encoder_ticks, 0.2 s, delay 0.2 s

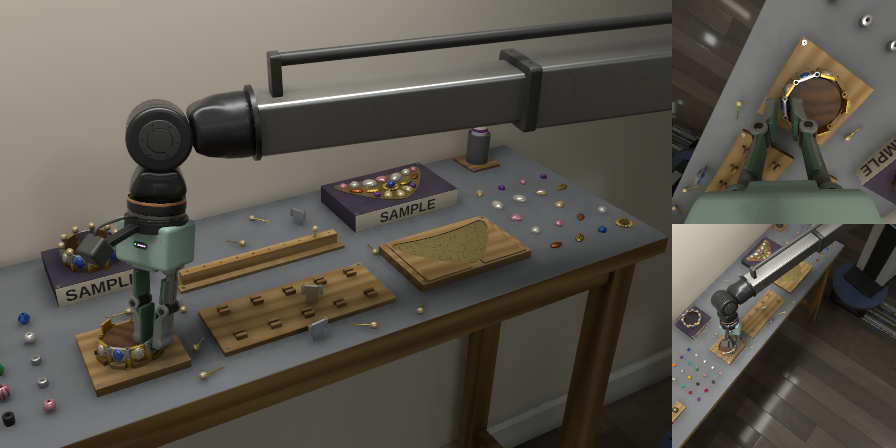R joints 1 89 289 293 13 -80 131, 1126 29 907, 15 21 -97, 74 -68 -3, 14. Torso joints 662. Base. Camera 1119 754 1447, -24 -83 -50, -96 28 0
2060,3056,289,293,2190,1137,3533,14,662,0,0,2048

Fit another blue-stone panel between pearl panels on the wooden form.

2046,3070,281,285,2124,1120,3493,14,662,0,0,2048
